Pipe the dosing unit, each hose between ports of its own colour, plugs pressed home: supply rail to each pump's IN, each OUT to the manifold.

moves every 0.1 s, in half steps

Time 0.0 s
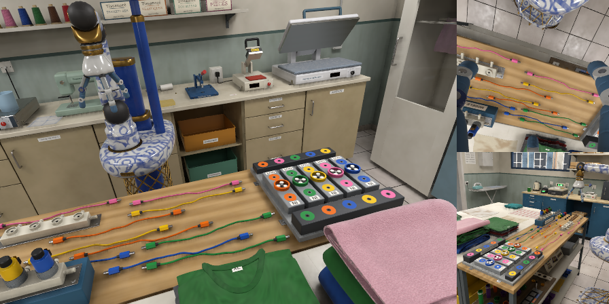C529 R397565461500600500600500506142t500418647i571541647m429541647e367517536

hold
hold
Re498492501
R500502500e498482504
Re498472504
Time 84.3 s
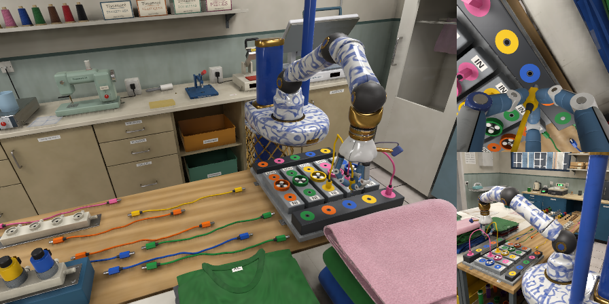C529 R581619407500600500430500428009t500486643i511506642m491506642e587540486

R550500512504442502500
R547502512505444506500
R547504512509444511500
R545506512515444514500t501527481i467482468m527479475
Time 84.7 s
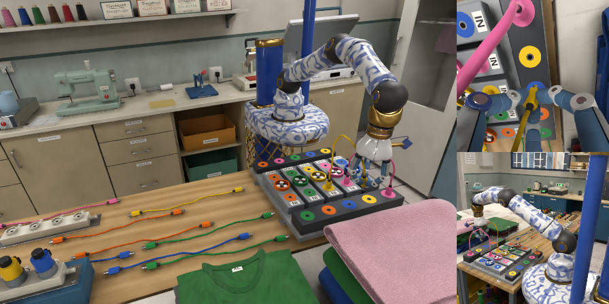C529 R591619409493600504465501406009t500486643i511506642m491506642e591541487

R542510509519448516500
R536514508517454514500
R531518508515460511500t500528481i468481470m532481470
R518526506509474508500
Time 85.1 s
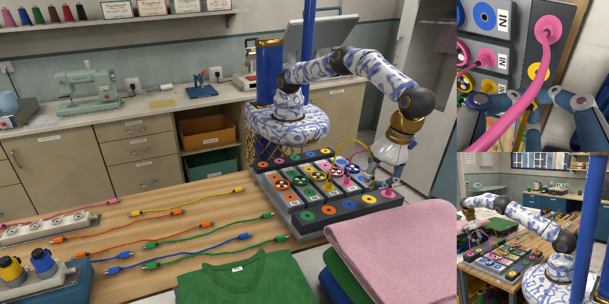C529 R598622411481598511496511401009t500486643i511506642m491507642e595550484

R510532502505488503500
R503530500
R500520500
hold
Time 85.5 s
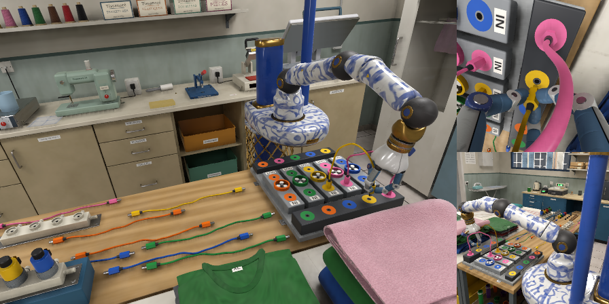C529 R598627411480597513498512401009t500486643i511506643m491507642e596554483

R500502500498500501500
R500500500
hold
hold
R498502501499500498500
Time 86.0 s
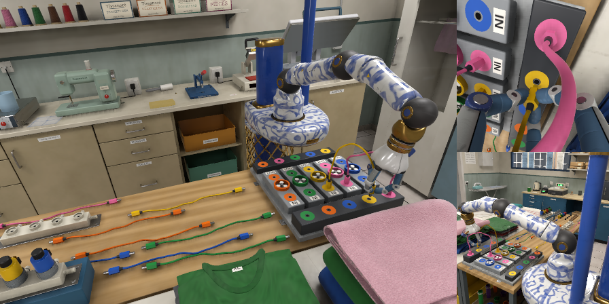C529 R598628411480597512498512401009t500486643i511506643m491507642e597554483

R498506501
R500512503500500497500
R500516503499500496500
R498516501
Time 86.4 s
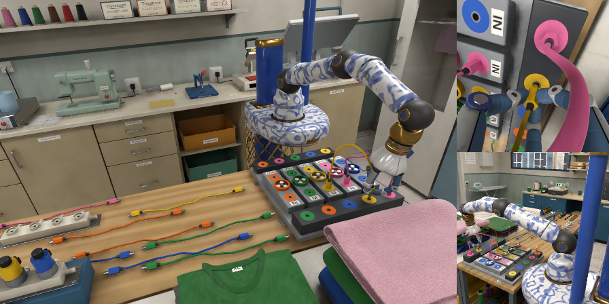C529 R598630412482598512499512401009t500486643i511506643m491507642e597553483

R500512500
R500508500
R500508500
hold
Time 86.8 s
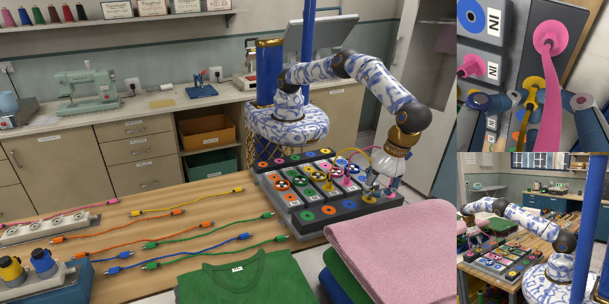C529 R598631412482598511499511401009t500486643i511506642m491507642e597553483

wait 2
R500506500
R500510500
R500514500
R498520501
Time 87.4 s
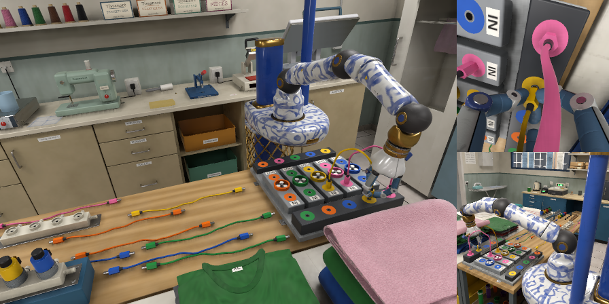C529 R598632412482598511499511401009t500486643i511506642m491507642e597553483

R498524501
R500526500
R500530500
R498534501
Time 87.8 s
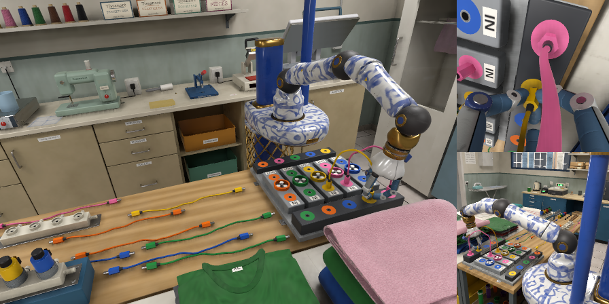C529 R598633412483598510499510401009t500486643i511506642m491507641e597554483

R498536501
R498530501
hold
hold
R500526500
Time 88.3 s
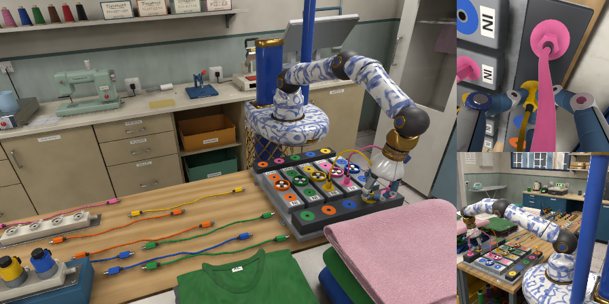C529 R598634412483598510499510401009t500486643i511506642m491506641e597554483

R500520500
R500512500
R498504501
R500500500
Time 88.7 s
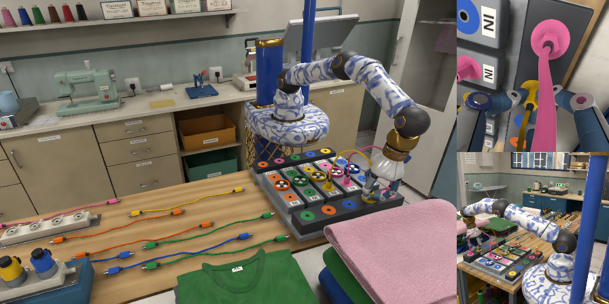C529 R598634412483598511499511401009t500486643i511506643m491507641e597554483

R500498500
hold
R500498500
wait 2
Rt500515492i481489487m518489488
Rt500501500i499500500m501500500
Rt500499500i501500500m499500500
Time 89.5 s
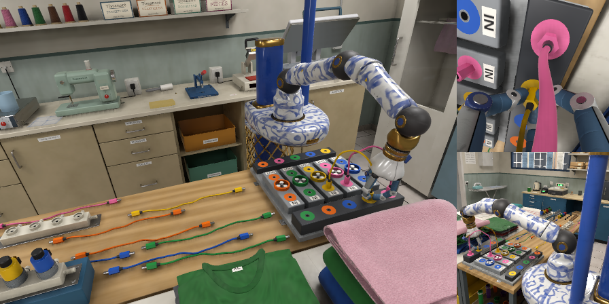C529 R598634412482598511499511401011t500485644i512506643m491507642e597554483

Rt500499500i501501500m499500500
Rt500499499i501501499m499500499
Rt500498499i501501499m499501499
Rt500497500i502501500m498501500
Rt500498500m498501500
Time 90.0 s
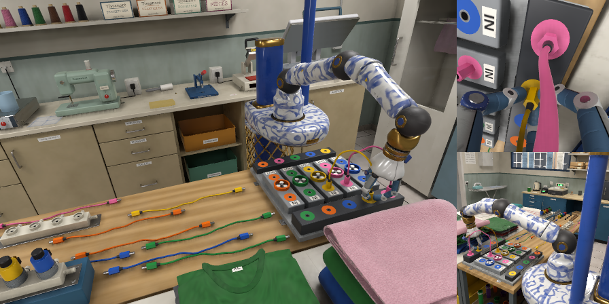C529 R598634412482598511499511401017t500481644i514508643m488509642e597554483

Rt500498500i503502501m496502501
Rt500496501i505503502m494503502
R500496500t500495502i506504502m493503503
R503488500i505503502m494502503
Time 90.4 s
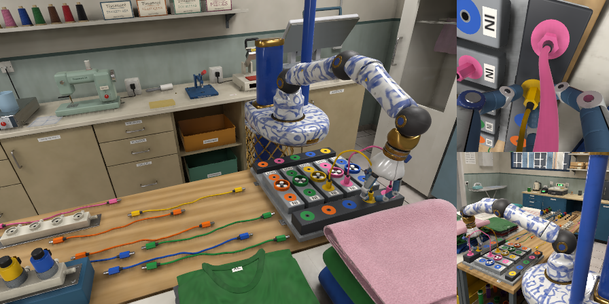C529 R598633412482598511499511401029t500477645i520511645m482512645e597554483

R506474498t500497502i503502502
R511460498499500498500m497501501
R518452500496500493500i501501501m498501501
R532446507491500487500e508454525
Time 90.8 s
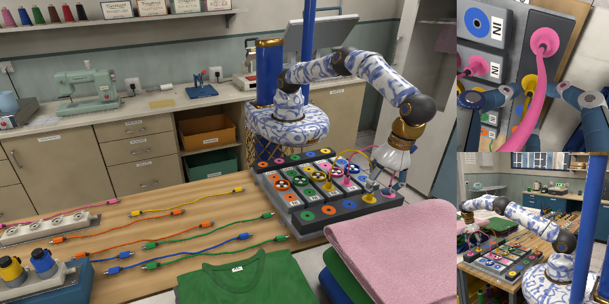C529 R601625411486599509499509400035t500474647i522513647m478513646e596551484

R539446511490500482500
R542442514487500479500
R536432511489500481500
R522420507492500488500
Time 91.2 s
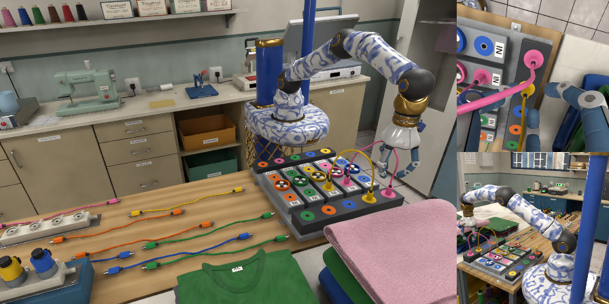C529 R610612413499600500500500400035t500474647i522513647m478513647e597538492

R511412504
R503410500t500499500
R500422500
R500444500
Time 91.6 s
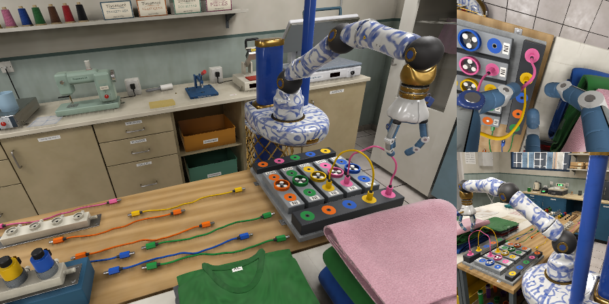C529 R611595414500600500500500400036t500474647i522513647m478513647e594534494

R500468500
hold
R500498500
hold
hold
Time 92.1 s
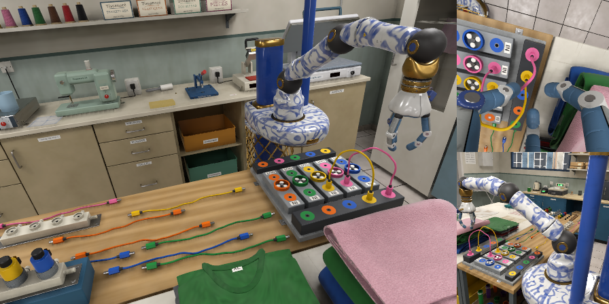C529 R611592414500600500500500400036t500474647i522513647m478513647e594534493

B500498500
B500492500
B500483500
B500474499
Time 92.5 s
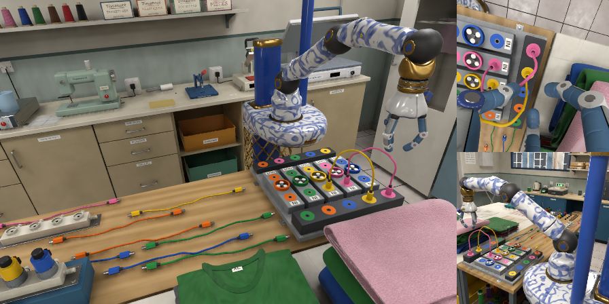C529 R607592413499600500500500400036t500474647i522513647m478513647e591534492

B500465499
B500458499
B501451499
B501446499
